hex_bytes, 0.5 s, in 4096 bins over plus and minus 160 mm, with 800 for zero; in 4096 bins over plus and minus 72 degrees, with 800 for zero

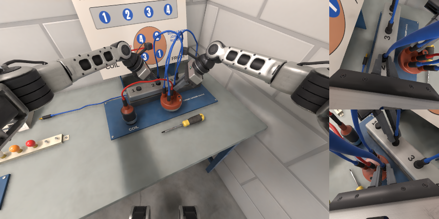R 53 385 456, -63 77 5, 8 0 100, 13. L -39 389 510, 57 78 26, 40 1 -91, 13. Base. Head 0 50. Camera 1295, 0 77 64, 100 0 0

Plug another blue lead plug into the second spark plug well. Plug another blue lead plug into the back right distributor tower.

8457F87AE7D281283FFF37F480080F800800800FF8800800800800800
